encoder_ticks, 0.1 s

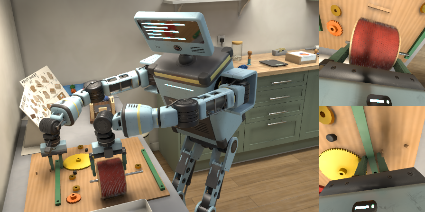R joints 106 30 -99 47 -86 76 -43, 651 -340 842, 0 0 -100, 86 -51 0, 29. L joints 114 -1 -94 49 -87 87 -71, 609 4 941, 0 1 -100, -86 51 1, 110. Torso joints 431. Base. Camera 1267 887 1620, -69 -63 -36, -66 75 -4
3260,2394,919,2580,1071,2914,1563,29,3347,2041,974,2609,1057,3040,1240,110,431,0,0,2048

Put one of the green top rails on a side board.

3260,2394,919,2580,1071,2914,1563,29,3344,2042,972,2612,1055,3036,1241,110,431,0,0,2048
